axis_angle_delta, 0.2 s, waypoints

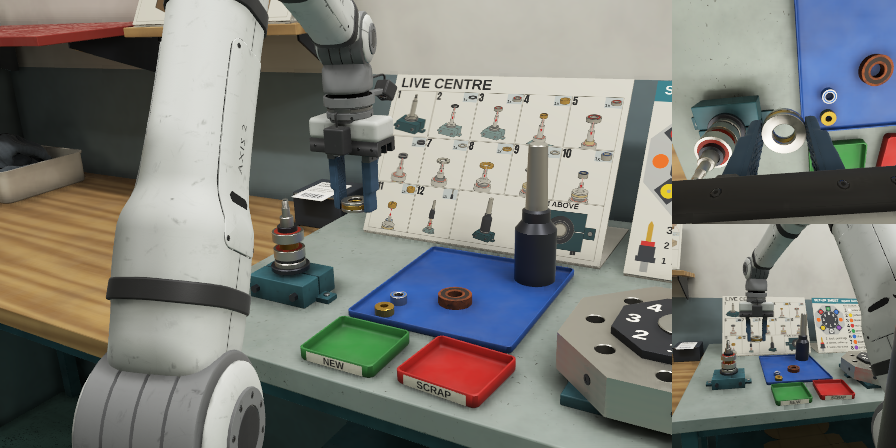R 573 200 143, 1 0 -100, 5 -100 0, 39. Base. Camera -218 -379 446, 75 58 -32, 60 -80 -6

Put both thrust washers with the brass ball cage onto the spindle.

position: -1.6 3.8 3.0; rotation: 0.14 0.98 -0.14 0.5; gripper: 0.0
base: 0.0 0.0 0.0
